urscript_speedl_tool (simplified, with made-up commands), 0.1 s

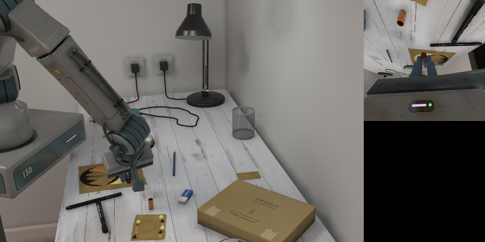R -163 565 1002, -16 79 60, -92 9 -37, 11. Camera 634, -2 39 92, 100 5 0

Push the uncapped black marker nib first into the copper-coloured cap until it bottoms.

speedl(in_tool([-0.018, -0.017, -0.079, -0.05, 0.37, -0.93]), a=5)
rq_move(255)
